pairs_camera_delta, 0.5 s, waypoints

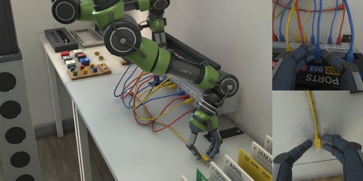R 217 201 1186, 10 93 36, 95 -20 25, 22, tips 0 -20 145, 12 19 146, -12 19 146. L 93 -158 1520, 12 93 34, -27 -29 92, 7, tips 0 13 144, 12 -10 146, -12 -12 147. Base. Camera 1527, -3 -90 -43

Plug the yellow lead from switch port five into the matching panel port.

R: position x=-1 y=+7 z=+3 rotation rx=-0.1 ry=+0.1 rz=+0.1 grip=+1 thumb thumb_x=+0 thumb_y=+0 thumb_z=+0 index index_x=+0 index_y=+0 index_z=+0 middle middle_x=+0 middle_y=+0 middle_z=+0 | L: position x=+16 y=-4 z=+6 rotation rx=+0.0 ry=+0.0 rz=-0.2 grip=-7 thumb thumb_x=+0 thumb_y=-18 thumb_z=-8 index index_x=+0 index_y=+13 index_z=-6 middle middle_x=+0 middle_y=+16 middle_z=-7 | base forward=+0 left=+0 turn_left=+0.0
